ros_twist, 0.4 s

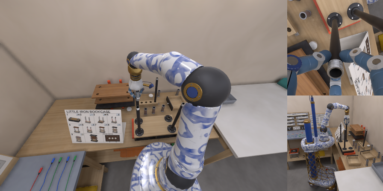R 454 143 1153, -1 1 -100, -60 80 1, 14, tips 0 -15 145, 13 8 145, -12 8 145. Base. Head -6 46. Camera 20 143 1609, 69 -7 -72, -10 -100 0

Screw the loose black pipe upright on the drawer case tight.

twist: {linear: {x: 0.000, y: 0.000, z: 0.000}, angular: {x: -0.01, y: 0.02, z: -2.06}}
gripper: {position: 0.025}
thumb: {thumb_x: 0.000, thumb_y: 0.000, thumb_z: 0.000}
index: {index_x: 0.000, index_y: 0.000, index_z: 0.000}
middle: {middle_x: 0.000, middle_y: 0.000, middle_z: 0.000}
cmd_vel: {linear: {x: 0.000, y: 0.000}, angular: {z: 0.000}}
head: {pan: 0.00, tilt: 0.00}
